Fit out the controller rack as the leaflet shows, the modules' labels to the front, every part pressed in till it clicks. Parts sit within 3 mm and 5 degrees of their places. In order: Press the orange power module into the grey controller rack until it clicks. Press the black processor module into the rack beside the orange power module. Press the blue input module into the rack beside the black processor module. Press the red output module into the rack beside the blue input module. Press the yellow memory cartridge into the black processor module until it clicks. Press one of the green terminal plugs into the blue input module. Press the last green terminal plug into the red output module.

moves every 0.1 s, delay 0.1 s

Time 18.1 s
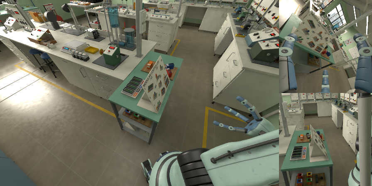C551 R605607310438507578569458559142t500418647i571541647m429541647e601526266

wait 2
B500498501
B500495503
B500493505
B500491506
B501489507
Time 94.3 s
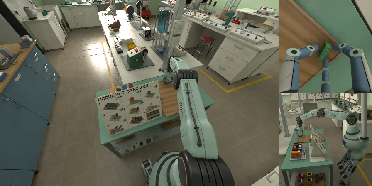C551 R568677434501599511584493553042t500471646i525515647m475515646e557588344

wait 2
Rt500504500i496497500m504498500
hold
Rt500504500i496497500m504498500
Rt500504500i495498500m504498500
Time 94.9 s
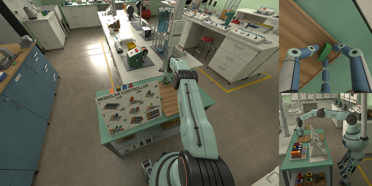C551 R568677434501599511584493553037t500474646i523513647m477514646e557589345

Rt500504500i495498500m504498500
Rt500504500i495498500m504497500
Rt500504500i495497500m504497500
Rt500504500i496497500m504497500
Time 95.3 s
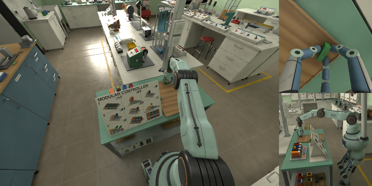C551 R568677434501599511584493553027t500479646i518511647m481511646e557589345

Rt500499500i495497500m504497500
Rt500499500i500499500m504497500
Rm505497500
Ri501500499m505497500
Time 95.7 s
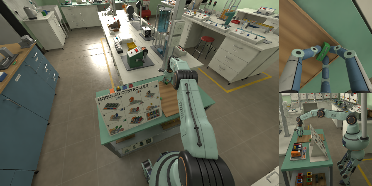C551 R568677434501599511584493553022t500479647i515509647m484509647e557589345

Rm505497499
Rt500507497i491495495m509494495
Rt500521489i474485483m525485481
Rt500533479i463479467m536478465
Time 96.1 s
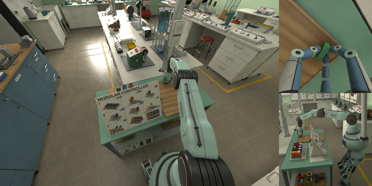C551 R568677434501599511584493553019t500479647i515508646m488508647e557589345

Rt500536476i466479467m535477463
Ri469479467
Rt500534477i469479468
hold
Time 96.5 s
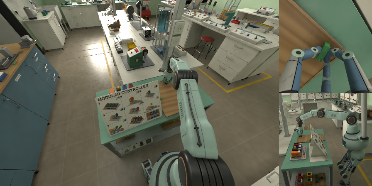C551 R568677434501599511584493553008t500481645i505507642m496507643e557589345

hold
R500496500t500533478
R500491500
R498481499
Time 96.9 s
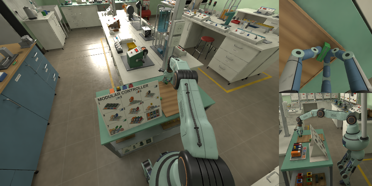C551 R568677434501599511584493553008t500482645i505507642m496507643e557588344

R494471498
R486462495
R478458492500501500500
R467465489499502501500
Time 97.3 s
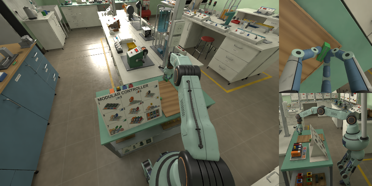C551 R565665433501599511584493553008t500482645i505507642m496507643e555578343

R457473486499503501500
R450484483499504501500
R446491482499504502500
R446498482499504502500
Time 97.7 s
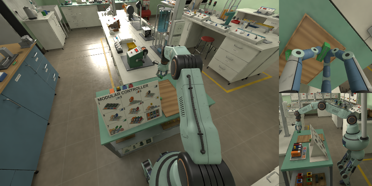C551 R547652427500599511587494549008t500482645i505507642m496507643e546563337

R445500482498505502500
R443500481498505502500
R444500481499505502500
R444500481499505502500
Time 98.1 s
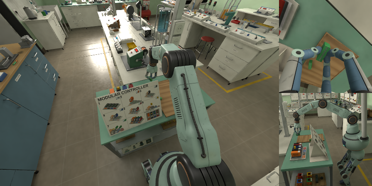C551 R522652419499600509590497543008t500482645i505507642m496507643e534557333

R444500481499505502500
R445500482499505502500
R445500482498504502500
R446500482498504502500
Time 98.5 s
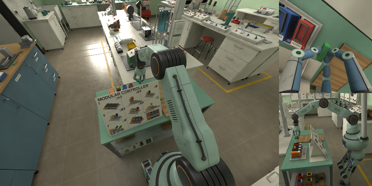C551 R497652411497600508593500536008t500482645i505507642m496507643e523555330

R448501483499504501500
R454503485500503501500
R464505488500502501500
R478505493
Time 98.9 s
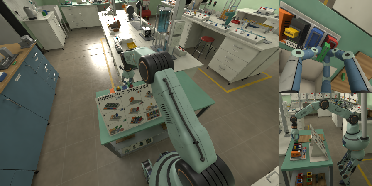C551 R475652404496600507595502531008t500482645i505507642m496507643e513557327

R489505496
R496503499499500501500
R500501500
hold
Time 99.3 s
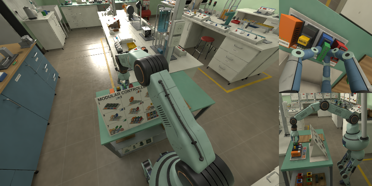C551 R468654402495600506595503530008t500482645i505507642m496507643e510559327

hold
R500502500500500499500
R500505500
R500508501500500499500
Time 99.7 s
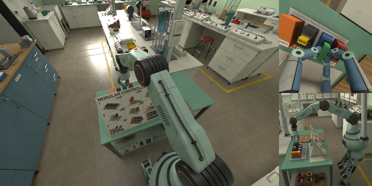C551 R468655402495600506595503530008t500482645i505507642m496507643e509559327

R500508501
R500507500500499499500
R500505500
R500505500500500500500
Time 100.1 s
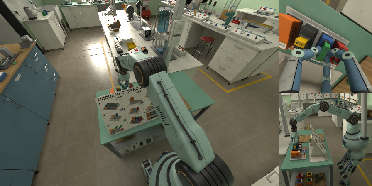C551 R468658402496600506595502530008t500482645i505507642m495507643e509561328

hold
hold
R500506500
R500509500
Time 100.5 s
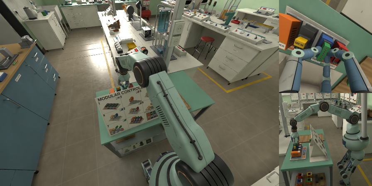C551 R468658402496600506595502530008t500482645i505507642m495507643e509561328

R500512500
R500514500i470478468
R500516499
R500517499m531477466
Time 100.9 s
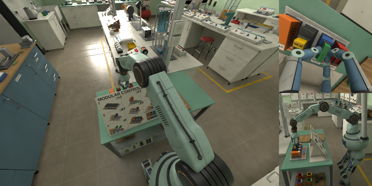C551 R468659403496600506595502530008t500482645i505508642m496508643e508562328

R500515500
R500514500
R500508500
R500503500
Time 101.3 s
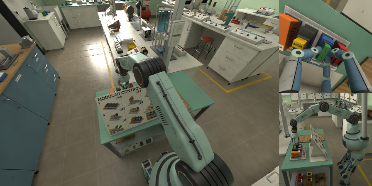C551 R468660403496600507595502530008t500482645i505508642m496508643e508562329

R500502500
hold
hold
R500501500t500518491i483487486m518487485
R500500500t500500501i499500500m501500500
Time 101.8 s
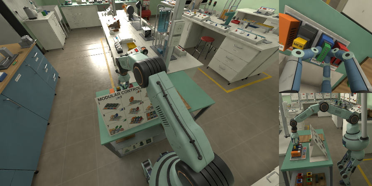C551 R468659402496600506595502530008t500482645i505508642m496508643e509562328

R500495500t500498500i502501500m498501500
R501489500t500496500i503502500m497502500
R504480502500499501500t500490499i512505501m487506500
R509474504500499504500t500488500i514505502m485505501
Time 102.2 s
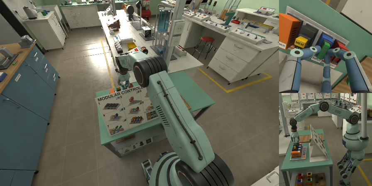C551 R469656402496600506595502531015t500478645i508509643m492510644e509561327

R518473507500498511500t500493501i514504503m486504502
R525477508499497517500t500499501i509502502m491502502
R529484509499496524500i506501502m495501502
R528492509500495528500
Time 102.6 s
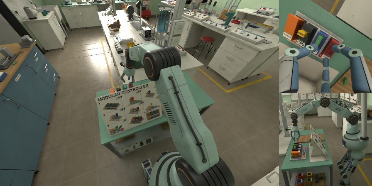C551 R476645405476597505592521534039t500470646i522514646m478514646e518552326

R527496508502496530500
R527498506504496531500m499500500
R530500505506496530500
R534502504508496528500m499500500
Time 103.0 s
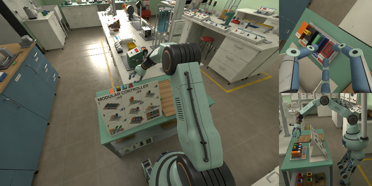C551 R488643408437578506572555541041t500471646i525514647m476515647e534549329

R541501502512496521500
R550501498516497514500
R555500491517497504500
R555500486516496494500
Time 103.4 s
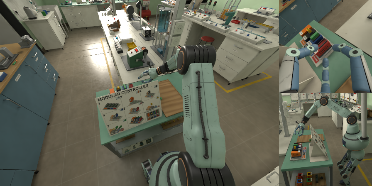C551 R507643408419556516554563556042t500471646i525514647m475514647e549552331

R549499482512495485500
R541500481507496478500
R530501481501496473500
R523503482496496470500
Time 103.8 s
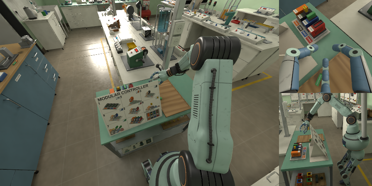C551 R527643400433571521562539568042t500471646i525514647m475515647e556542324

R520508483493496469500
R520514483492496470500
R520524482492496474500
R519534481493496479500
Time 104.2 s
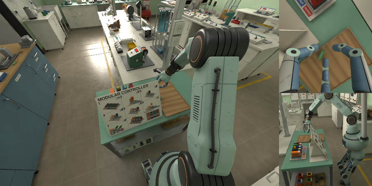C551 R538648392468594509570517569042t500471646i525514647m475515647e550535318

R514539485495497486500
R510538490497498492500
R505529495
R502517498
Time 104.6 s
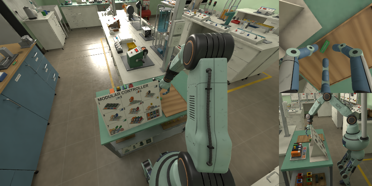C551 R544665385484599501570510571042t500471646i525514647m475515647e548540322

R500507499
hold
hold
R500500501
R500501501
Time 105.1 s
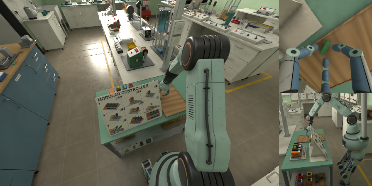C551 R544667385484599502570510571042t500471646i525514647m475515647e548542324

R500503500
R500507499500499500500
R500512499
R500516499
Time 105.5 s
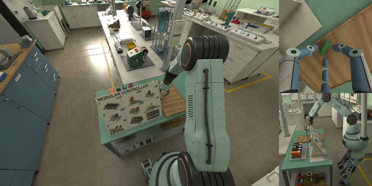C551 R544669385485599502569510571042t500471646i525514647m475515647e548543325

R500517499
R500514500
R500510500
R500506500
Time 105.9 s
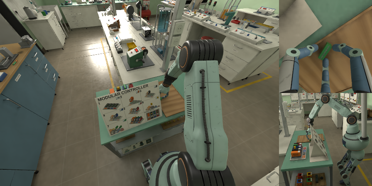C551 R544676385484599501569510572042t500471646i525514647m475515647e548547328

hold
hold
hold
Rt500504500i495498500m504497500
hold
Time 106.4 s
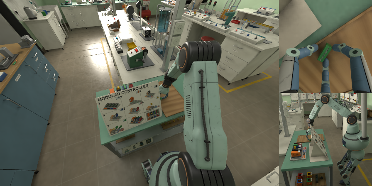C551 R544677385485599502569510572042t500471646i525514647m475514647e548548329

Rt500504500i495497500m505497500
Rt500504500i495497500m505498500
Rt500504500i496497500m505498500
Rt500504500i495497500m505497500
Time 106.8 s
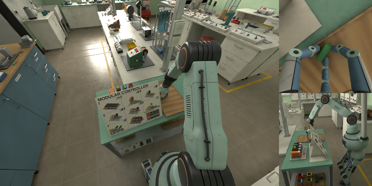C551 R544677385485599502569510572030t500476646i519511647m480511647e548548329

Rt500504500i495497500m505497500
Rt500504500i495497500m505497500
Rt500499500i495497499m505497499
Rt500499500i500500499m505496499
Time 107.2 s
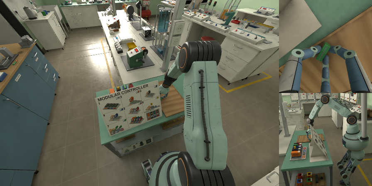C551 R544677385485599502569510572021t500479647i515509647m485509647e548548329

Rm506496499
Rt500508497i491494495m508495495
Rt500522489i474485483m524486482
Rt500534479i463478466m535479465
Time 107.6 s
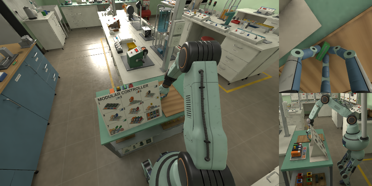C551 R544677385485599502569510572015t500479647i511507645m490507646e548548329

Rt500536475i466478464m533478464
Rt500535477i468478465m532478465
hold
Rt500533478
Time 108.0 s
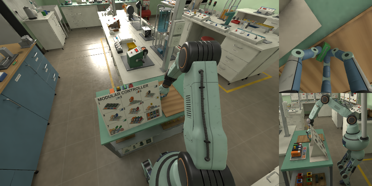C551 R544677385485599502569510572008t500482645i505507643m495507643e548548329

hold
R500498500
R500495500
R500486502
R498475505
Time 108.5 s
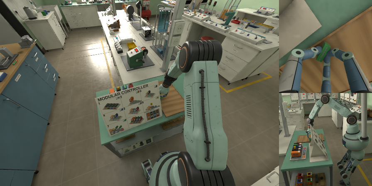C551 R544675385484599501569510572008t500482645i505507643m495507643e548547328

R495467511500501500500
R491461521500502499500
R486463531500504499500
R480469540501506499500
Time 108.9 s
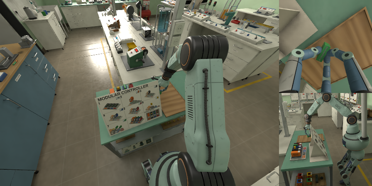C551 R541660392485599502571509570008t500482645i505507643m495507643e547542324

R472478544501508499500
R465487543502510499500
R458494537503512499500
R452498527503514499500
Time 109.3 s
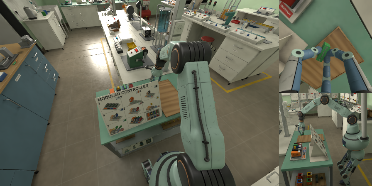C551 R528652410488599506580506560008t500482645i505507643m495507643e541548329

R446499516503514500500
R443500504503513500500
R442500493503512500500
R444500483503510500500
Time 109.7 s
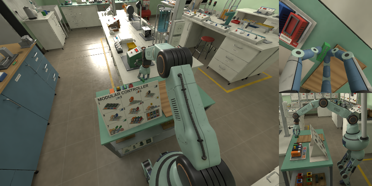C551 R504652416490599511590504543008t500482645i505507643m495507643e530555331

R451501479502508500500
R461504480501506500500
R473506485501504501500
R485506491
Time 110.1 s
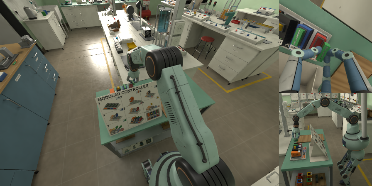C551 R485653408492599515595502533008t500482645i505507643m495507643e520552327

R494504496
hold
hold
R500500500
hold
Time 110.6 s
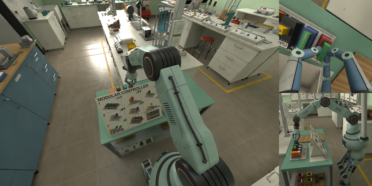C551 R482654406491598516595503532008t500482645i505507643m495507643e517552326

R500501500500500499500
R500504500499500498500
R500506500
R500508501499501499500
R500508500499501499500
